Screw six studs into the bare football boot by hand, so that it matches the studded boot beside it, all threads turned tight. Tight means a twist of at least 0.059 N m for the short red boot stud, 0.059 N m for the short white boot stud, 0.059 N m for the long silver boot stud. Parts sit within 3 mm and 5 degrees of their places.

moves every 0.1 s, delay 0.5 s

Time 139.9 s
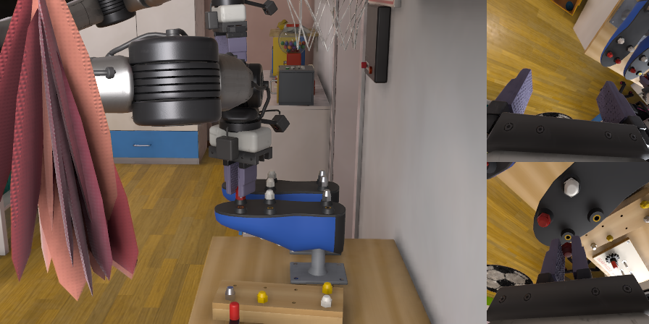C516 R499586506500600500583500444014e482527427 L494538588505600497528496404094e422508629

R500503500
R500502500
R500502500
hold
hold
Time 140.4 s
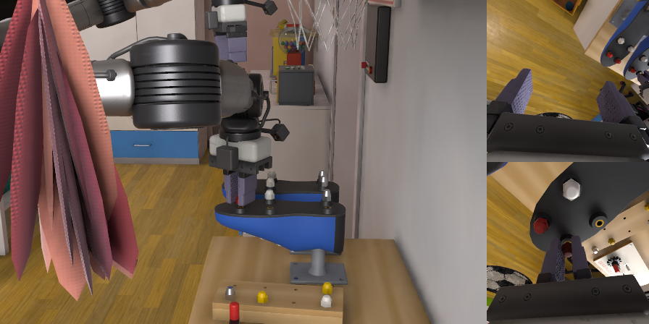C516 R499590506500600500583500444014e482527427 L494538588505600497528496404094e422509629

R500501500500524500500
R500501500500549500500
R500501500500562500500e500498500
R500501500500564500500
R500501500500564500500
R500501500500564500500e500498501
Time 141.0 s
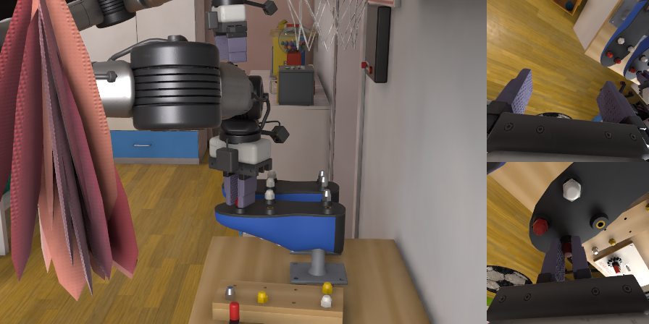C516 R499590506500600500582500442014e482528427 L494538588505600497528496404094e422509629

R500501500500564500500
R500501500500563500500e500495502
R500501500500563500500
R500501500500564500500
R500501500500564500500e500500500
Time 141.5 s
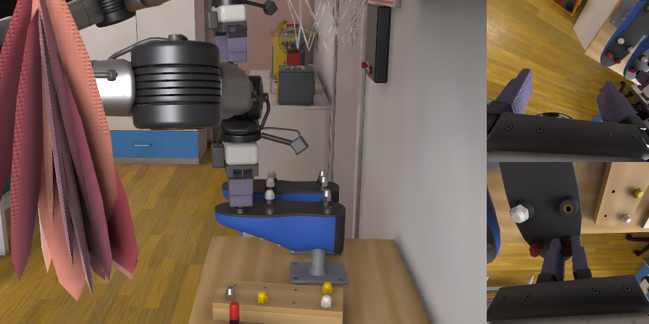C516 R499590506500600500498500400014e482528427 L494538588505600497528496404094e422508629

R500501500500563500500
R500501500500563500500e500495502
R500501500500564500500
R500501500500564500500
R500501500500564500500e500498501
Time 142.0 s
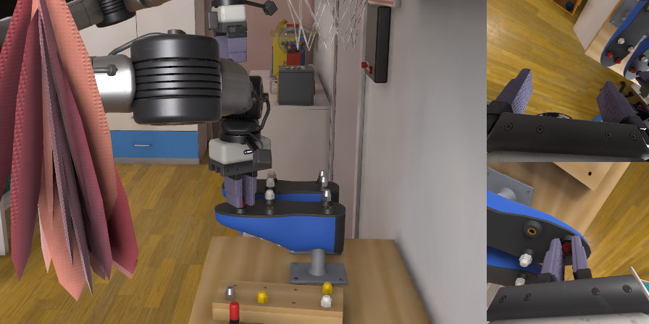C516 R499590506500600500405500468014e482526428 L494538588505600497528496404094e422508629

R500501500500563500500
R501501500500563499500
R501501500500563499500e500496502
R501501500500564500500
R500501500500564500500
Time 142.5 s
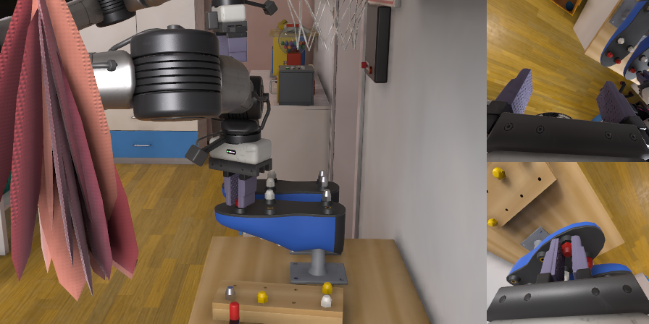C516 R499590506500600500430500571014e482525428 L494538588505600497528496404094e422508629

R500501500500563500500e500497502
R500501500500563500500
R500501500500559500500
R500501500500538500500e500497502
R500501500500516500500
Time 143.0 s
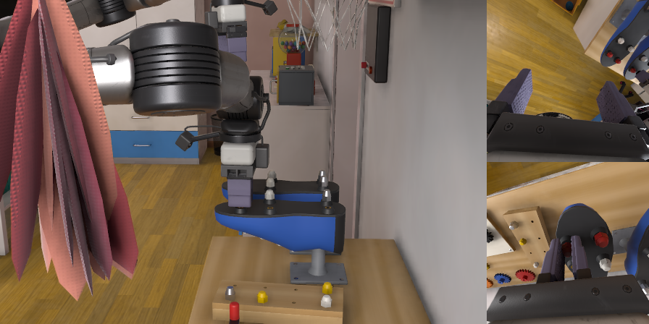C516 R499590506500600500522500597014e482523429 L493538588505600497528496404094e422508629

hold
hold
R500501500500499500510
R500501500500499500508
hold
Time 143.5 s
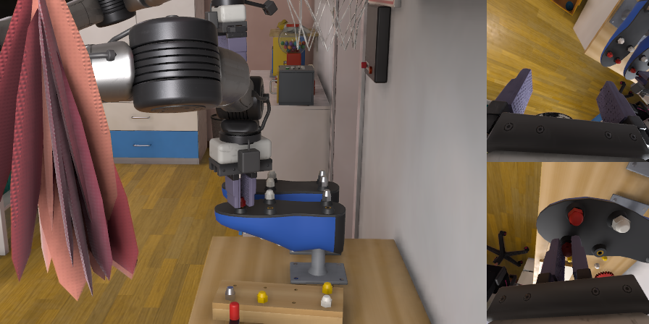C516 R499590506500600500594500533014e482521429 L494538588505600497528496404094e422508629

hold
R501499500500497500500
R501499500500482500500
R500499500500464500500
R500500500500449500500e500502499
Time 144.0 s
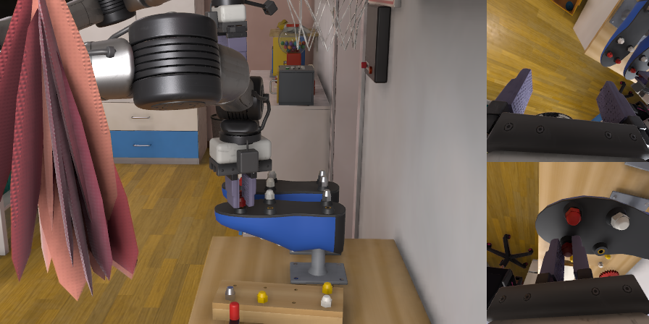C516 R499591506500600500595500532024e482521429 L494538588505600497528496404094e422508629

R500500500500442500500
R500500500500438500500
R500500500500437500500e500503498
R500500500500436500500
R500500500500437500500
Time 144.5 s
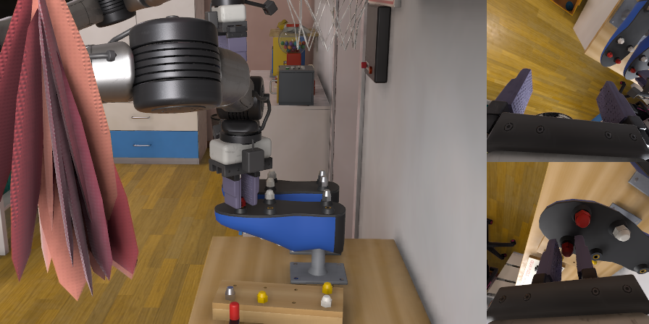C516 R499590506500600500572500570022e482522429 L494538588505600497528496404094e422508629

R500500500500437500500e500502499
R500500500500436500500
R500500500500436500500
R500500500500437500500e500502499
R500500500500437500500
